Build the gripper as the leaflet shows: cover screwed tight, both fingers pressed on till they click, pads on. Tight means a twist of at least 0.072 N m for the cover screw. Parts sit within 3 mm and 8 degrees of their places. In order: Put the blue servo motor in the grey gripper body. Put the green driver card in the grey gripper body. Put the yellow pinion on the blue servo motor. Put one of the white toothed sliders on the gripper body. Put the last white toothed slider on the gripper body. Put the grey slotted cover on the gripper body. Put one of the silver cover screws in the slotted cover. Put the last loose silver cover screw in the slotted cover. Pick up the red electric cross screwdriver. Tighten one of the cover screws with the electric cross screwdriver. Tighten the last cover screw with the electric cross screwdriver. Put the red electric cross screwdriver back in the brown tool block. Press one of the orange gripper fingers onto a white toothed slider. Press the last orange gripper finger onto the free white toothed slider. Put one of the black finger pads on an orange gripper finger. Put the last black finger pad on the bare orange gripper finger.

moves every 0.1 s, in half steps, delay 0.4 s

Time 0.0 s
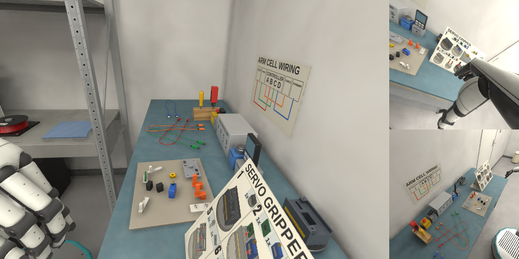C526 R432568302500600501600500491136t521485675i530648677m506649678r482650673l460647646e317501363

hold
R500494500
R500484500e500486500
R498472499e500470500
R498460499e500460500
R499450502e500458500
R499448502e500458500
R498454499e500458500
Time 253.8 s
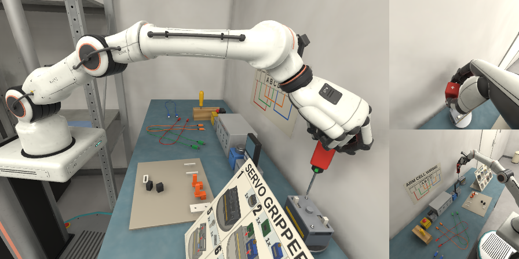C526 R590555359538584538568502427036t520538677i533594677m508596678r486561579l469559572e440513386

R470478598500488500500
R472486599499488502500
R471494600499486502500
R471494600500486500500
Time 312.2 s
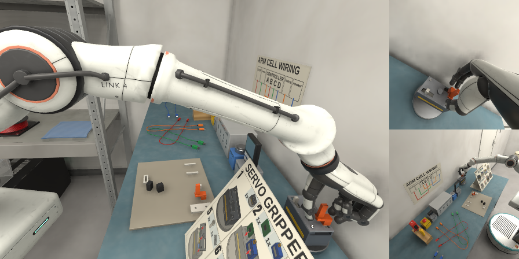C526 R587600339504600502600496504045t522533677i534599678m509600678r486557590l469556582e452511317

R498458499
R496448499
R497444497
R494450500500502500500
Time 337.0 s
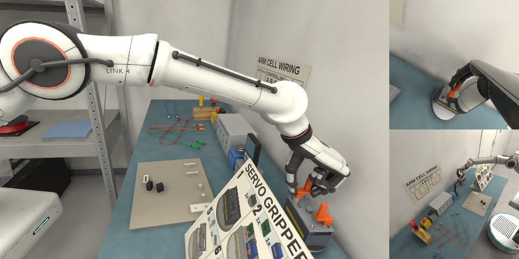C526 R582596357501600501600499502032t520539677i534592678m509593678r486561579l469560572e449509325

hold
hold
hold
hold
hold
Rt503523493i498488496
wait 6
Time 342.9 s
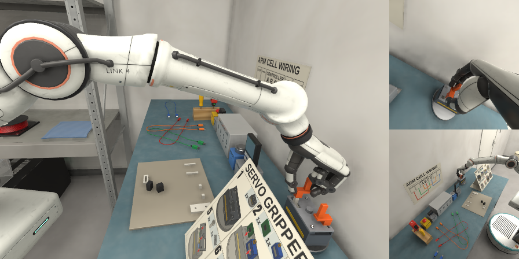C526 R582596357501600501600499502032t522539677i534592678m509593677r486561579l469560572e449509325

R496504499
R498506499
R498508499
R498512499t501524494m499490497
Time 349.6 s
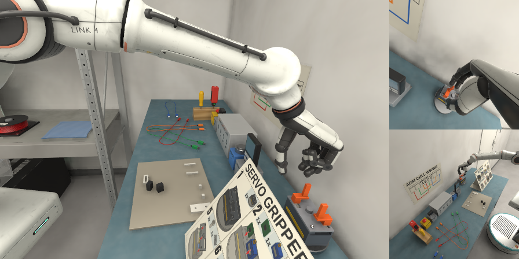C526 R570579360501600503599499512043t521534677i534598678m509599678r486557593l470556584e441497323

R399510521501466503500
R400514519501468503500
R397518522500468504500
R401518521501468503500
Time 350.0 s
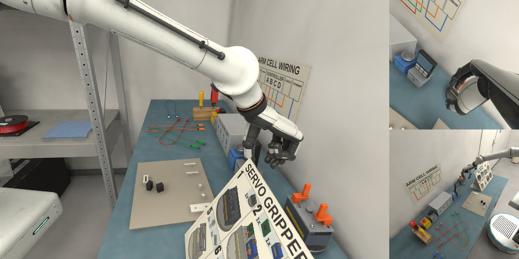C526 R545580366501600502592498538043t521534677i534598678m509599678r486557593l470556584e422480320

R401522521501466503500
R401524521501466503500
R403528522503468503500
R406530521503468503500
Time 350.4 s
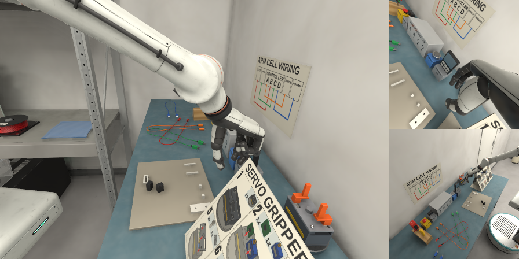C526 R527583370501600501582498557043t521534677i534598678m509599678r486557593l470556584e413475319

R404534520501468503500
R404536520501466503500
R407536519501466503500
R406540521501468503500
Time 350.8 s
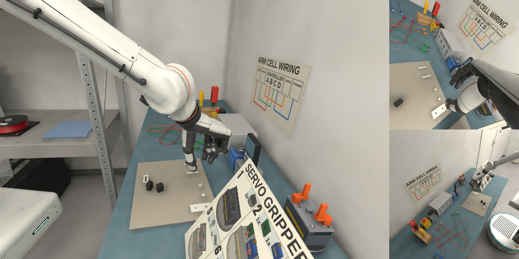C526 R506589375501600502566498575043t521534677i534598678m509599678r486557593l470556584e404471317

R410540521501470503500
R411544519501470503500
R423542515501476503500
R437540514501486503500
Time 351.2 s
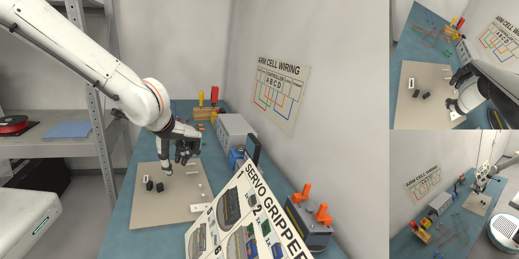C526 R485597380501600502546498589043t521534677i534598678m509599678r486557593l470556584e399469316

R453538510503492503500
R473534504
R489524500
R496510499
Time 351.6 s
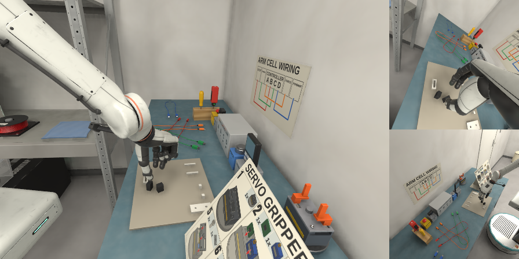C526 R467606384501600502528498596043t521534677i534598678m509599678r486557593l470556584e397469317

hold
hold
hold
hold
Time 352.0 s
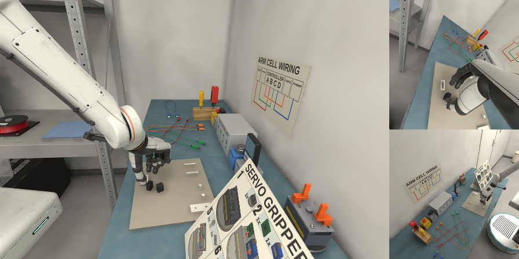C526 R462612385499600502525498597043t521534677i534598678m509599678r486557593l470556584e400470320

hold
R501500498
hold
hold
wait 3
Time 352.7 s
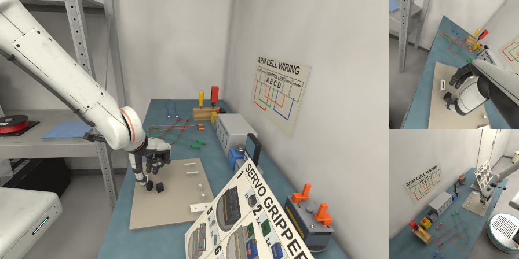C526 R462613385499600503525498597043t521534677i534598678m509599678r486557593l470556584e400470320

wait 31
R504516495501500498500t500501500i500499500m500498500
R507532494t500505500i500495500m500494500
R504536495
R501528498t500504500i499495500m500496500
R499516497499500497500i499499500m500498499
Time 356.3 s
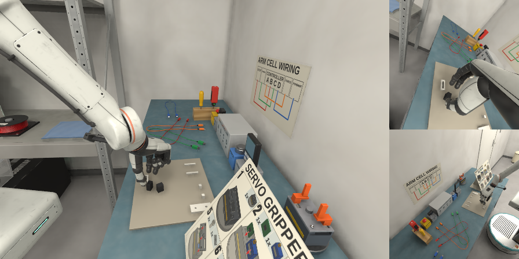C526 R462613385499600503525498597043t521534677i534598678m509599678r486557593l470556584e400470320

Rt500508498i499496499m500496498r500501498l500500498
Rt499500500i500499500m500499500r500500501l500499500
Rt500505499i500497500m500497500r500500499l500500499
Rt500498501i501501501m500502501r500500501l500500501
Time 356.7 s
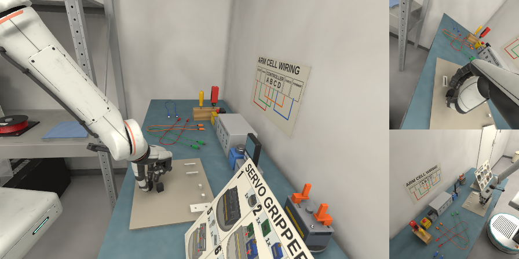C526 R463620385500600502525498597032t522539677i534593678m509593678r486557593l470556584e406473322

Rt500500501i500499500m500498500
Rt500502501i500495500m500496500
Rt500504500
Rt500505500i500495500m500496500
Rt500505500i500495500m500496500
Rt500499500i501500500m500496500
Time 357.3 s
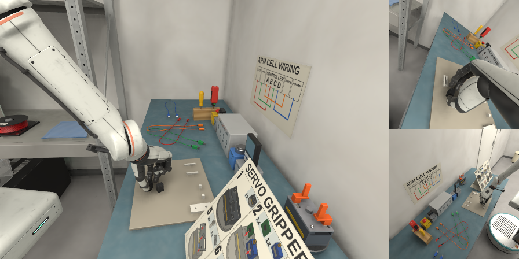C526 R463621385500600502525498597027t521542676i534591678m509591678r486557593l470556584e406473323

Rt500499500i500501500m500495500
Rt501505498i499497499m500500499
Rt501511498i499495499m500499499r500500497l501500497
Rt501509498r500500496l501501496
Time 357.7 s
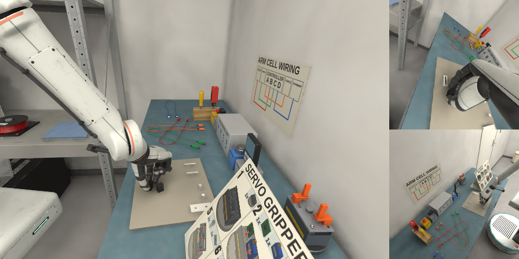C526 R463620385500600502525498597018t521546677i534585679m509585678r486557593l470556584e406473323

Rt501506499r500500496
Ri499494498r500500496l501501496
Rr500500496
Rr500500496l500501497
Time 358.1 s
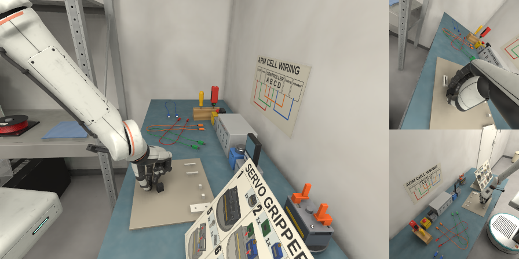C526 R463620385500600502525498597016t521547676i534585678m509583677r486557593l470556584e406473323

Rt502506498r499501496l500501497
Rr499501496l500501497
Rm500499499r500501496l500501497
Rr500501497l500501497
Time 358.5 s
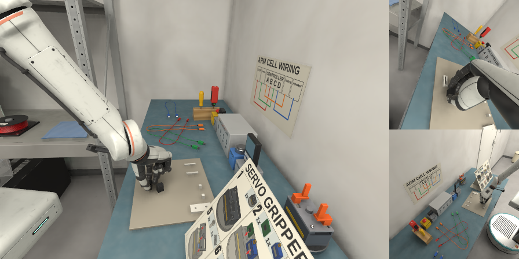C526 R463620385500600502525498597014t520548676i534585678m509582677r486557587l470557578e406473323

Ri499494498
Rt502507499r499502498
hold
Rr499502499
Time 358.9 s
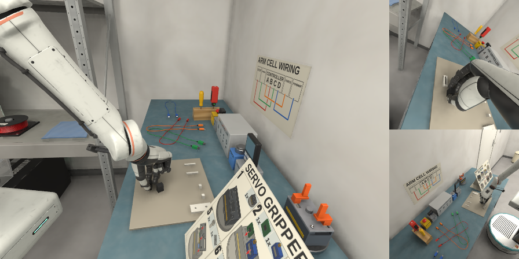C526 R463621385500600502525498597014t521548676i534585678m509582677r486558582l469558574e406473323

Rt503508498i498493498m500499500r500502499
Ri498492498
hold
Rt503508498m500499500
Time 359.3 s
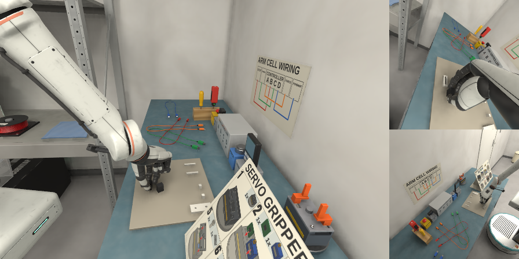C526 R463621385500600502525498597013t520548676i534585678m509581676r486560580l469559573e406473323

hold
hold
Rt503509498
hold
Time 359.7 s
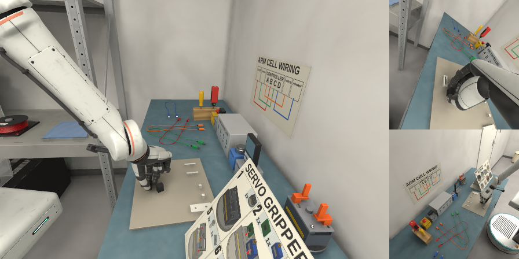C526 R463620385500600502525498597013t521549676i534585678m509581676r486561580l469559573e406473323

Ri498491497
hold
Rm500499500
hold
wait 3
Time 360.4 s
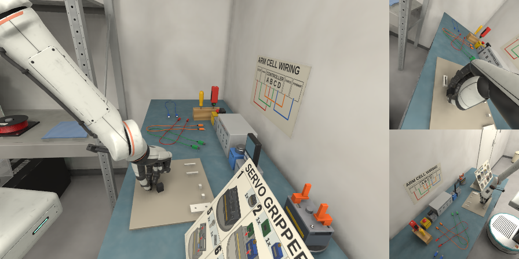C526 R463620385500600502525498597012t521549677i534585678m509579676r486561580l469559573e406473323

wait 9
Rt504510497
hold
hold
hold
hold
hold
hold
hold
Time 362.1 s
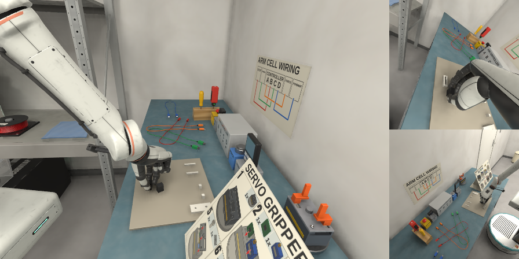C526 R463620385500600502525498597012t521549676i534585678m509579676r486561580l469559573e406473323

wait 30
Rt504509498i498490497
hold
hold
hold
hold
hold
hold
hold
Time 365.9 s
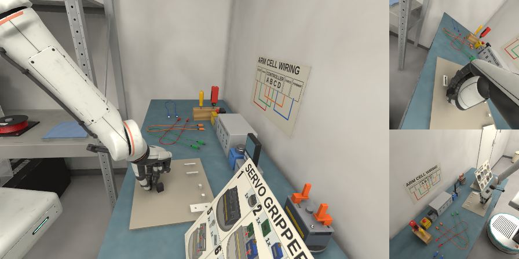C526 R463620385500600502525498597012t521548677i533585678m509579676r486561580l469559573e406473323

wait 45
Rt502509498
hold
hold
hold
hold
hold
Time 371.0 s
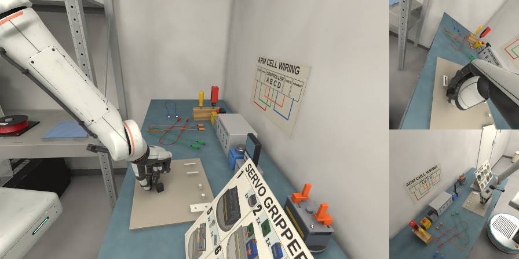C526 R463620385500600502525498597012t521548677i533585678m509579676r486561580l469559573e406473323

hold
hold
hold
hold
hold
Rt504510498i499490497
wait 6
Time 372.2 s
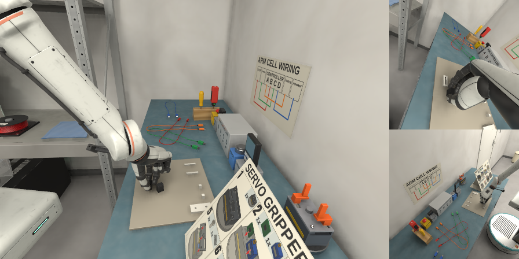C526 R463620385500600502525498597012t521548677i534584678m509579676r486561580l469559573e406473323

hold
R501480498
R505460498500502500500
R521446495500508500500
R541440495500514500500
R562442494500522500500
R576450493499530502500
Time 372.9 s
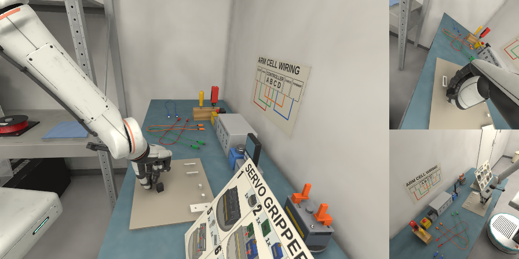C526 R464618385501600502525498597012t521549677i534584678m509579676r486561580l469559573e405472322

R582460494499534502500
R585466492500534500500
R589470492499536497500
R590472490499536497500
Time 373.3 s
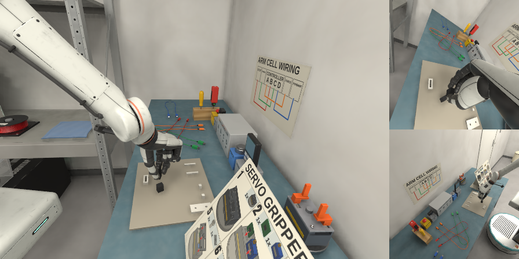C526 R475606384501600502538498592012t521549677i534584678m509579676r486561580l469559573e399470318

R590474490499536497500
R588476489499536497500
R571480489499528497500t505509497
R553484491500522496500
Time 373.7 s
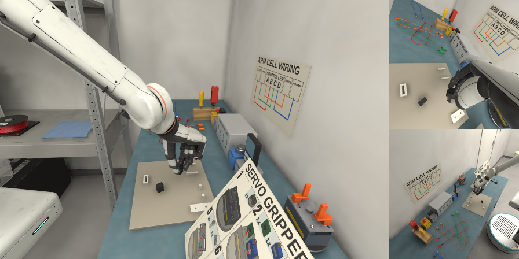C526 R494599382500600502561498579012t521549677i534584678m509579676r486561580l469559573e403471319

R542488491500518496500
R542486491499518497500
R543488489499518497500
R541488488499518497500
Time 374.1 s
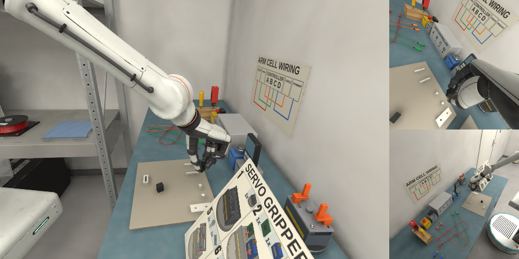C526 R511594380500600502578499562012t521548677i534585678m509579676r486561580l469559573e408473321

R541488488498518499500
R546486486498518499500
R561482481499524497500
R574478475499532497500
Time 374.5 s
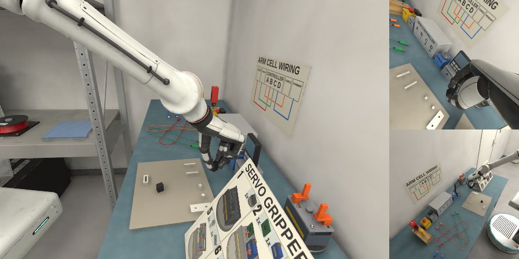C526 R521592379501600502586498551012t522548677i534584678m509579676r486561580l469559573e412475322

R583476470499536497500
R588474468499536497500
R584474466499536497500
R582474466499536497500
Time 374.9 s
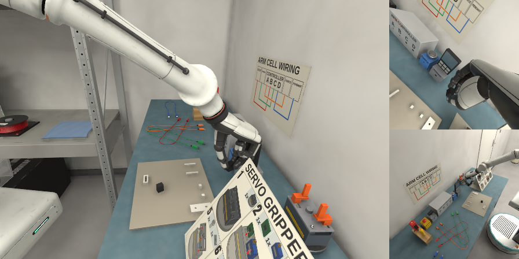C526 R534589376501600501593499536012t522548677i534584678m509579676r486561580l469559573e417478324

R583476464499536497500
R584478462497536497500
R584482462497532497500
R580486465499528497500
